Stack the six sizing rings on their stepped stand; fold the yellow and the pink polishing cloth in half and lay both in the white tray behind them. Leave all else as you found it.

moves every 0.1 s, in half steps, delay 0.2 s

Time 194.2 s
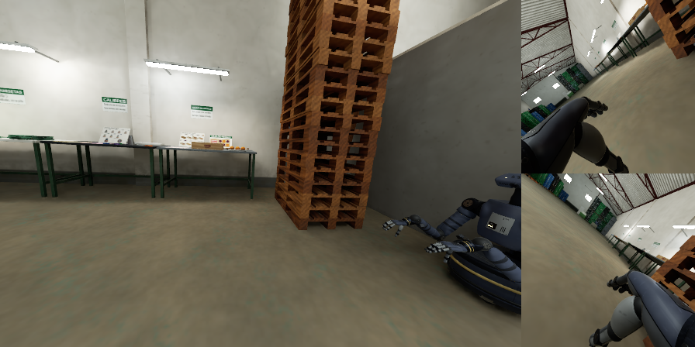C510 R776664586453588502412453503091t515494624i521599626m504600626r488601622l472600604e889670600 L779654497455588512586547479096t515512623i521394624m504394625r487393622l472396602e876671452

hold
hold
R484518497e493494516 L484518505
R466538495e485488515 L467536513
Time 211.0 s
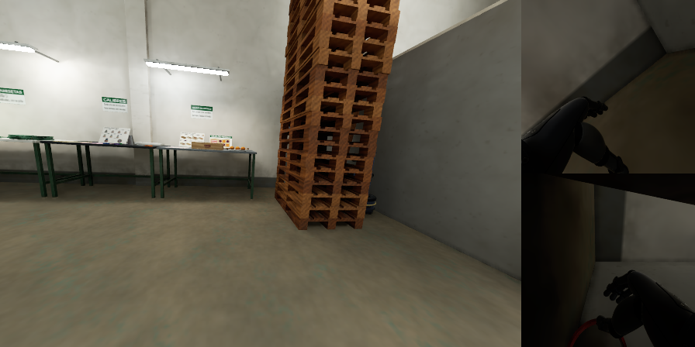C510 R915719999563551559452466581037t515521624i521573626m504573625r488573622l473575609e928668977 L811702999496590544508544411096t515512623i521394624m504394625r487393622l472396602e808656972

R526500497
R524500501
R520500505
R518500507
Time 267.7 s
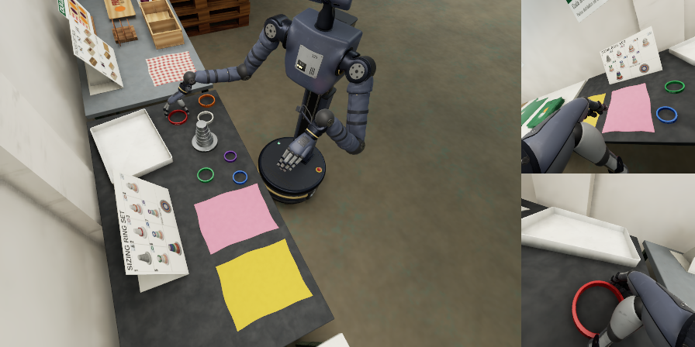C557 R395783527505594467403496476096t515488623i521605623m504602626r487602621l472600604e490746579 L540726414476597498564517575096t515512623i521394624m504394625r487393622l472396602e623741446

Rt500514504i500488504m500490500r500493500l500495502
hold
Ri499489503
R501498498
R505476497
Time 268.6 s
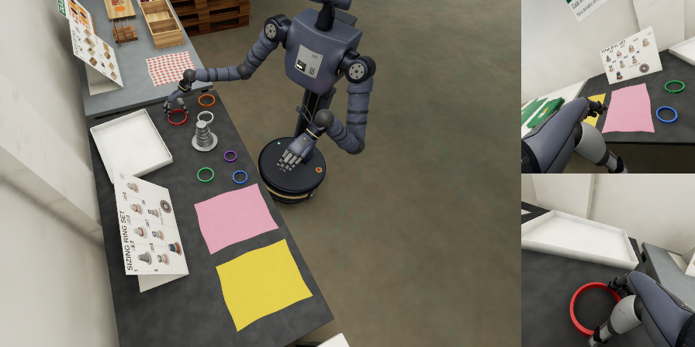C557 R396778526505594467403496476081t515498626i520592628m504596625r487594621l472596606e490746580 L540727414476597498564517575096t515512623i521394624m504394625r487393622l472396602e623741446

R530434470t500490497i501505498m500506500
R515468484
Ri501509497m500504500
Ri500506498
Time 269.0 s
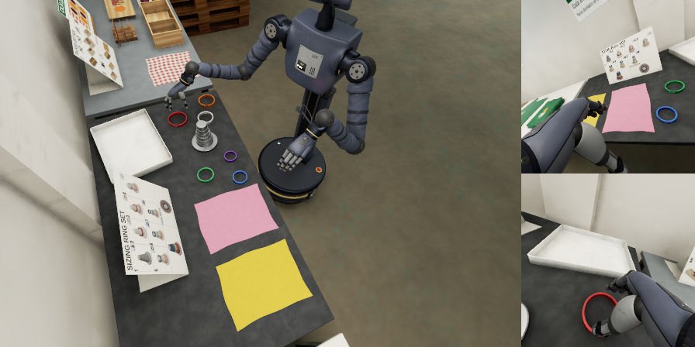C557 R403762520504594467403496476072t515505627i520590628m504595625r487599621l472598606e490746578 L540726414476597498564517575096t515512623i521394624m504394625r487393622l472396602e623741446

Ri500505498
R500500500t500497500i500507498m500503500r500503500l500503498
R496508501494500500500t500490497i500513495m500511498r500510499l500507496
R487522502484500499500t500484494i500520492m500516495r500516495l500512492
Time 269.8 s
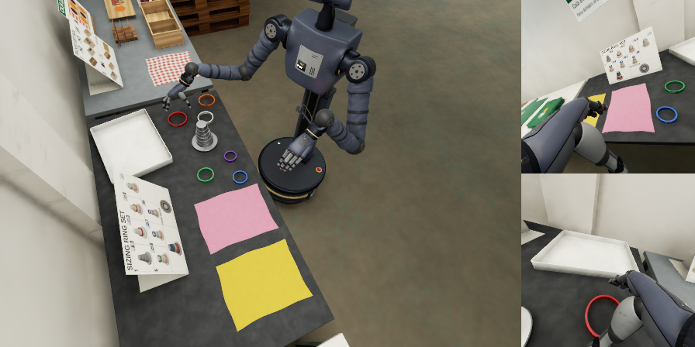C557 R400766519506589454403494476096t515480619i520610623m504614621r487615617l473606601e492747578 L540726414476597498564517575096t515512623i521394624m504394625r487393622l472396602e623741446

R491514501487500500500i501505496l499504497
R496508501
hold
hold
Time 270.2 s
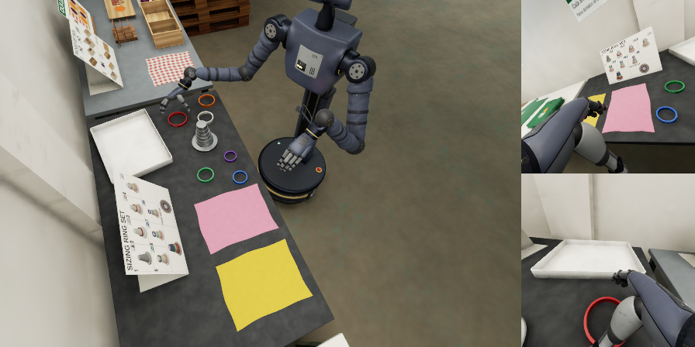C557 R397770519506582443403491476096t515479618i521615619m504616620r487616616l474608600e492747578 L540726414476597498564517575096t515512623i521394624m504394625r487393622l472396602e623741446

R502516501l499504497
R503536499
R503546499498500499500
R501544498l499503497
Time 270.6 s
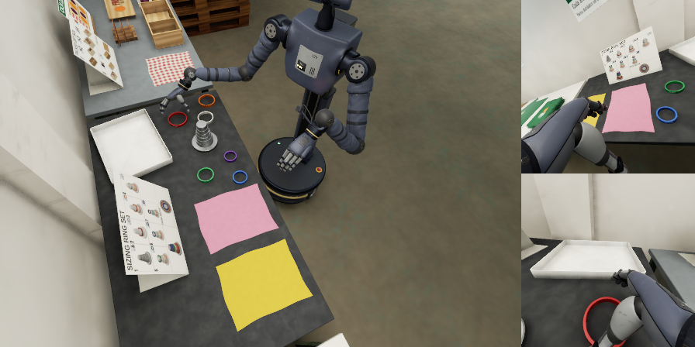C557 R397773519506582443403491476096t515479618i521615618m504616620r487616616l473609599e492747577 L540726414476597498564517575096t515512623i521394624m504394625r487393622l472396602e623741446

R500534500
R500524500
R500512500l499503497
hold
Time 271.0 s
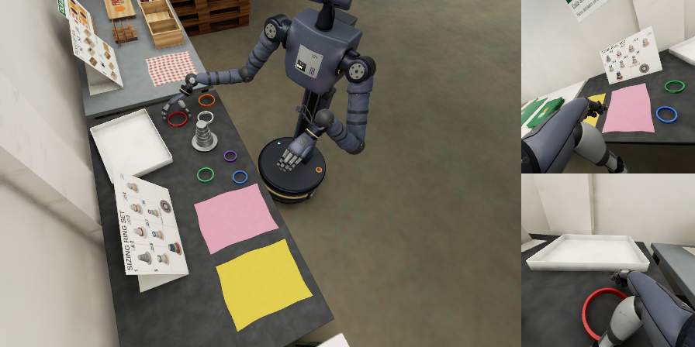C557 R397781519506581442403491476096t515479618i521615618m504616620r487616616l472610598e493748577 L540726414476597498564517575096t515512623i521394624m504394625r487393622l472396602e623741446

hold
Rt500504502i500497502m500496503r500495503l500492505
Rt500511505i500489506m500488505r500487505l500491506
Rt500511505m500488505
Rt500510505i500489505m500488503r500489503l499497502
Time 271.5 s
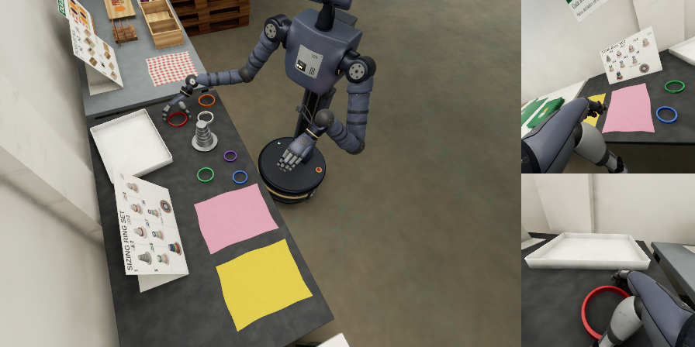C557 R397782519506581442403491476096t515479618i521615619m504615620r487616617l472609599e493748576 L540726414476597498564517575096t515512623i521394624m504394625r487393622l472396602e623741446

Rt500507502i500492502m500502500r500493501
Rt500499499i500502499m500498501r500497500l500499500
Rt499506501i500501500m500496501r500498500
R500502500t499512502i499499500m500492501r500497501
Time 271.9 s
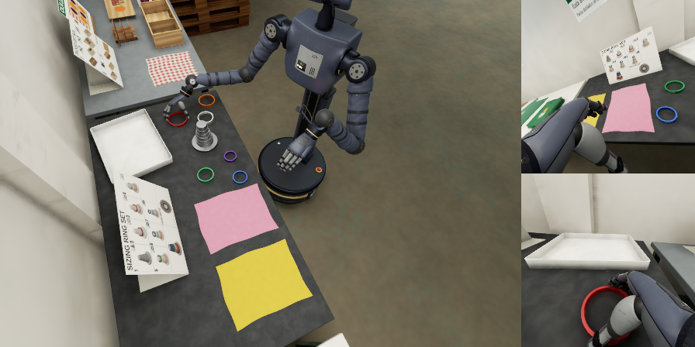C557 R397782519506581442403491476096t516487623i521602625m504605625r487602621l472600605e493748576 L540726414476597498564517575096t515512623i521394624m504394625r487393622l472396602e623741446

Rt499515503i499494502
Rt499517505i499489503m500488500r500496501l499501500
Rt499519506m500487500r501496501l499499501
hold
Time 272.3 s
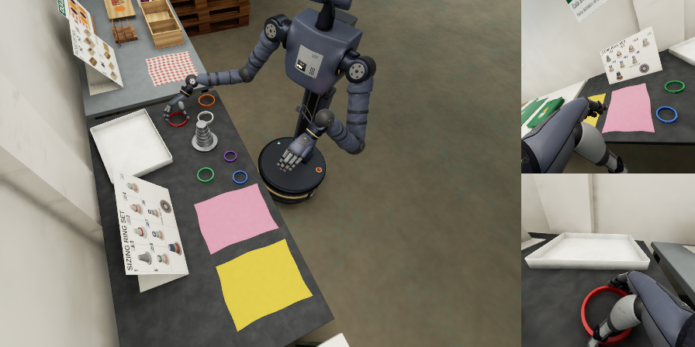C557 R397782519507581442403491476096t516488621i521600625m504605625r487602621l473597606e493748576 L540726414476597498564518575096t515512623i521394624m504394625r487393622l472396602e623741446

Rt497519505i500498501m501487501
R501502498
R501496498
R501490498
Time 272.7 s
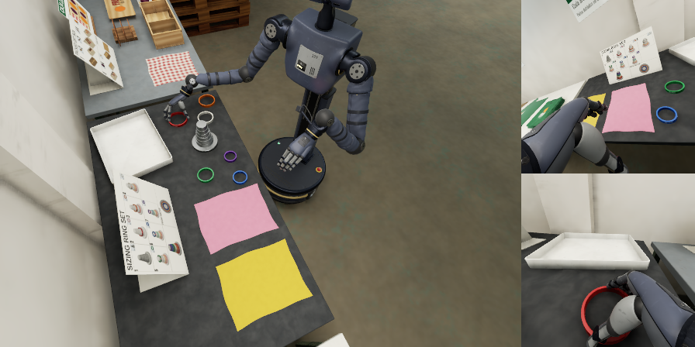C557 R397782519507581442403491476095t517489624i520594628m503605625r487602622l472595607e493748577 L540726414476597498564518575096t515512623i521394624m504394625r487393622l472396602e623741446

R500482500t497517503i500502499m501486500
R499480502
R499482502
R500488500
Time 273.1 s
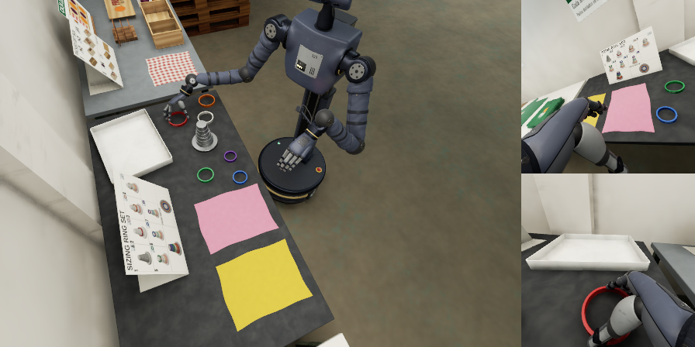C557 R397780519506581442403491476093t516491624i521592628m503605625r487602622l472594607e493748577 L540727414476597498564517575096t515512623i521394624m504394625r487393622l472396602e623741446

hold
R500496500
hold
R500498500
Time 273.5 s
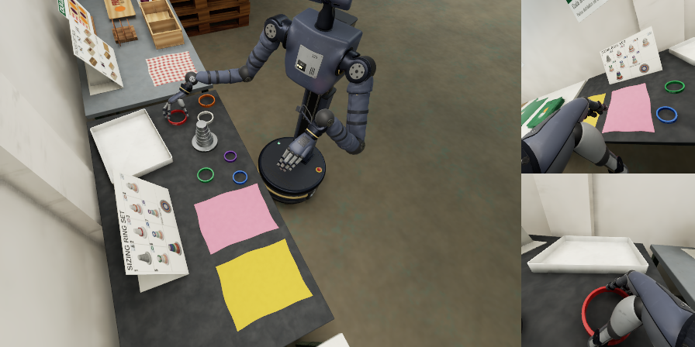C557 R397778519506581442403491476093t515490624i521591628m503605625r487602622l472594607e493748577 L540726414476597498564517575096t515512623i521394624m504394625r487393622l472396602e623741446

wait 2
Rt499514503i500506499m501488501
Rt499511502i500507498
Rt499510502i500507498m501489501
Rt499509502r500497501
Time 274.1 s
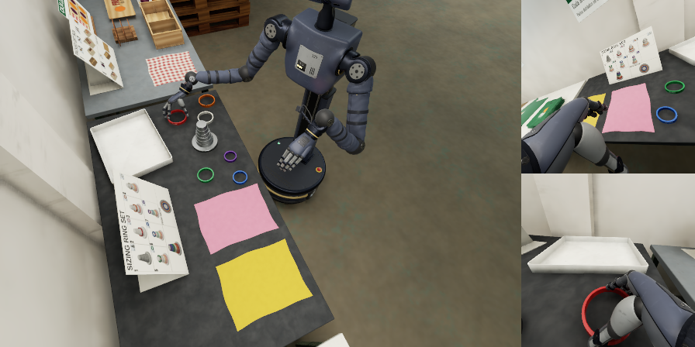C557 R397778519506581442403491476094t515490624i521593628m503605625r487602622l472594607e493747577 L540726414476597498564517575096t515512623i521394624m504394625r487393622l472396602e623741446

Rt499508502
Ri500505499m501490501
Rt499508502i500506499r500499500
Rm501491501
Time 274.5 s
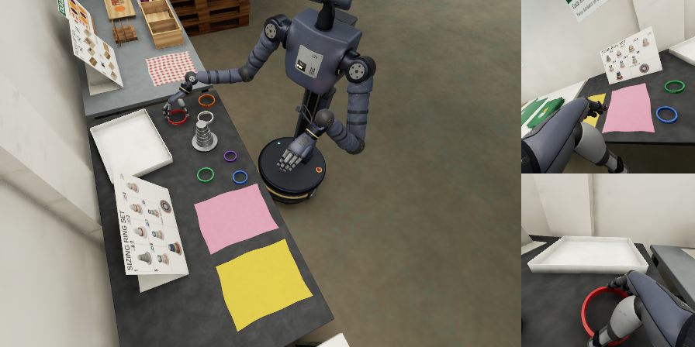C557 R397778519506581442403491476095t515489623i521594628m504604625r487602622l472594607e493747577 L540726414476597498564517575096t515512623i521394624m504394625r487393622l472396602e623741446

R501494498t500508502i499502499m501492500
R506470495i500501500m501492501
R511442491
R523424480
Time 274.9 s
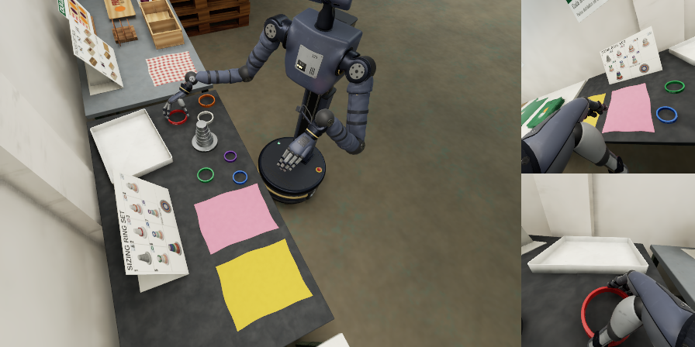C557 R397777519506581442403491476096t515488623i521597627m504603625r487601622l472594607e493747577 L540726414476597498564517575096t515512623i521394624m504394625r487393622l472396602e623741446

R538418466
R547418458
R547420456
R550426453499500497500e504504472
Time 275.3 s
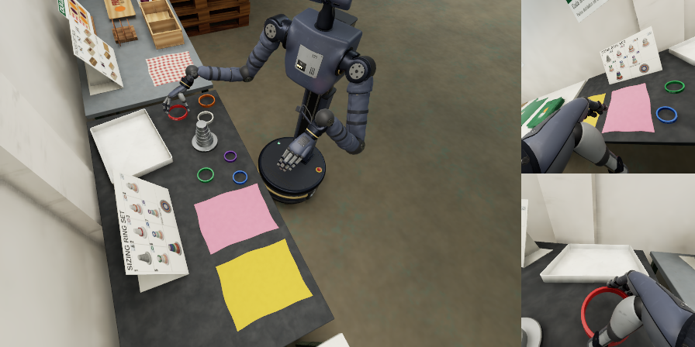C557 R402763515506581442403490476096t516488623i521597627m504603625r487601622l472594607e494748577 L540726414476597498564517575096t515512623i521394624m504394625r487393622l472396602e623741446

R556434448e504506466
R561446444e509508465
R567458439501500498500
R571476434
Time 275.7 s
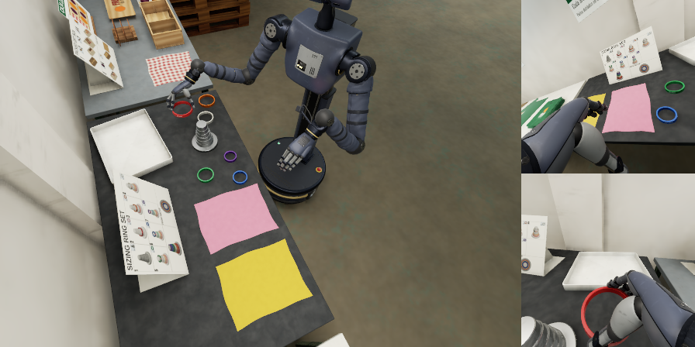C557 R413747505506581442403491477096t516488623i521598627m504603625r487601622l472594607e495749572 L540726414476597498564517575096t515512623i521394624m504394625r487393622l472396602e623741446

R573488433499498497500
R568494437499498497500e525508472
R559494445e511502491
R547498456501500498500e504500499
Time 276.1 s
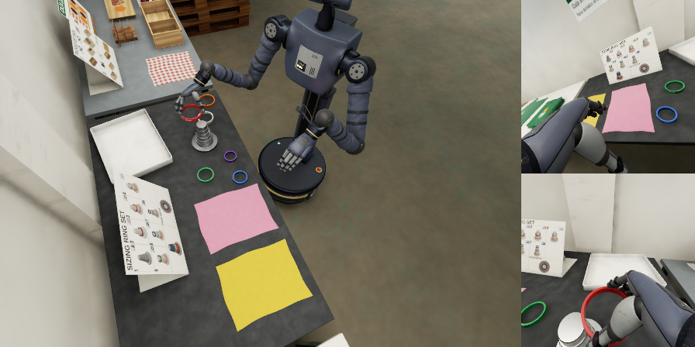C557 R428741491507581442403492477096t516488623i521598627m504603625r487601622l472594607e500751564 L540726414476597498564517575096t515512623i521394624m504394625r487393622l472396602e623741446

R535504469e501500504
R520504481499498497500e499500504
R509502492e499500502
Rt501507502m499492500
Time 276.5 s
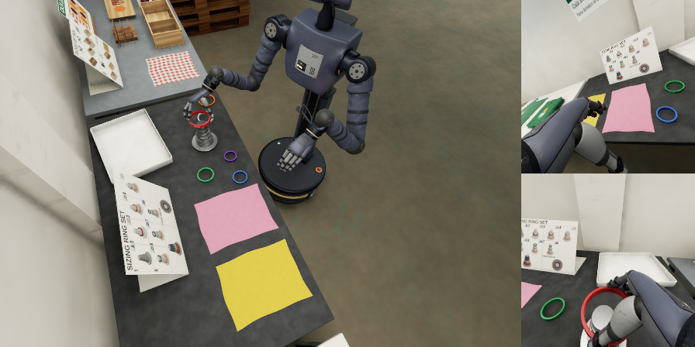C557 R438741481508581442403493477096t516488623i521598627m504603625r487601622l472594607e502752563 L540726414476597498564517575096t515512623i521394624m504394625r487393622l472396602e623741446

hold
hold
R501520498
R501540496t499508503m501493501
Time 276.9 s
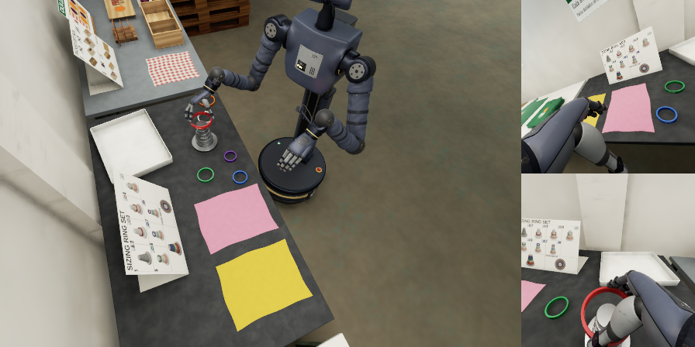C557 R439741480509581442403494476096t516488623i521598627m503603625r487601622l472594607e502752563 L540726414476597498564517575096t515512623i521394624m504394625r487393622l472396602e623741446

R501558496e520508523
R501566498e508504542
R499574502e510502541
R499572502e519504527
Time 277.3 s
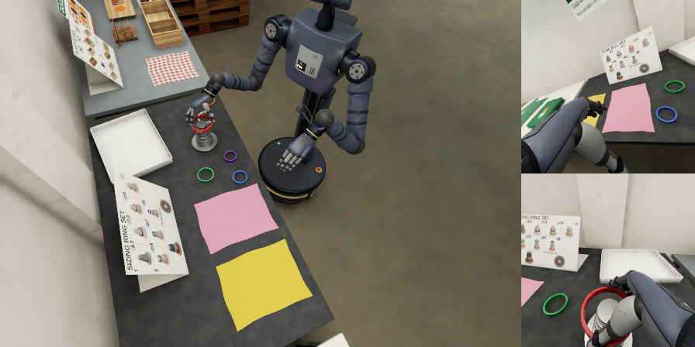C557 R440748479509581442403494476096t516487623i521598627m503603625r487601622l472594607e505753566 L540727414476597498564517575096t515512623i521394624m504394625r487393622l472396602e623741446

R500566500t499506502m500497500l500505498e522506515
R503558499i500499500e520506510
R500538500t499499499i500502498m500503499r500499500e513504506
R502516501t500498500i500504499m500500499r500494500l500499501e508502502
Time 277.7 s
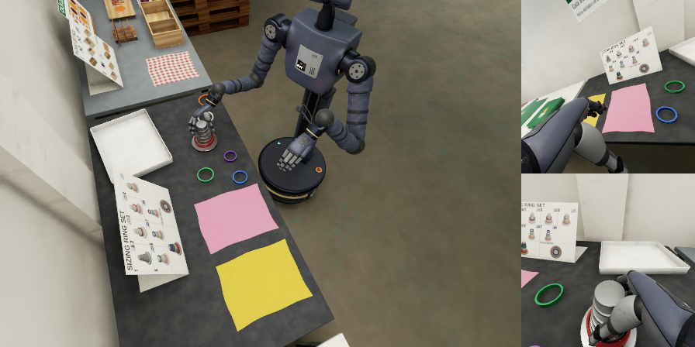C557 R439763479509581442403494476087t516495625i521598627m504596626r487601622l472595607e508754572 L540726414476597498564517575096t515512623i521394624m504394625r487393622l472396602e623741446

Rt500502500i500503499m500498500e504500499
Rt500504501
hold
R500500500i500499500m500498500l500499500
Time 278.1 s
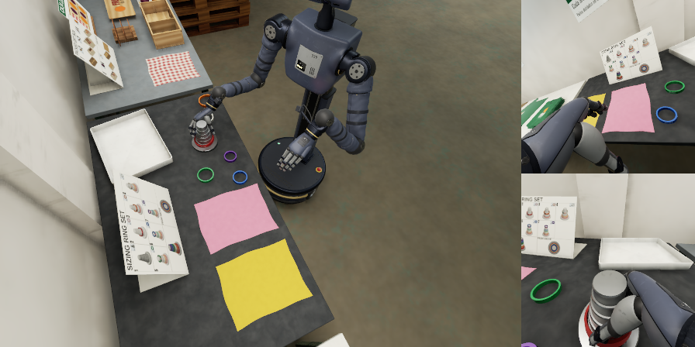C557 R439768480509581442403494476089t515495625i521600626m504597625r487596622l473597606e509754573 L540726414476597498564517575096t515512623i521394624m504394625r487393622l472396602e623741446

Rt500501500m500499500
Rt500496499i500501500m500503500r500503500l500503499
Rt500491498i500505499m500509500r500508500l500505498
Rt500488497i500506498m500512500r500511500l500507497
